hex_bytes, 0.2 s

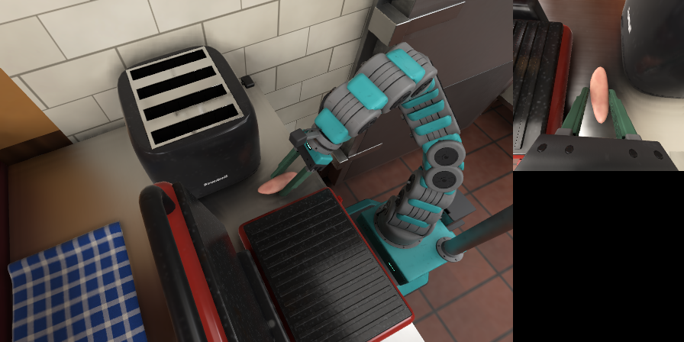R 40 607 323, -54 81 -23, -38 1 93, 37. Camera 1528, -2 86 51, 100 3 0

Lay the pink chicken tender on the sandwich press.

8A57EC7017E28218258F1
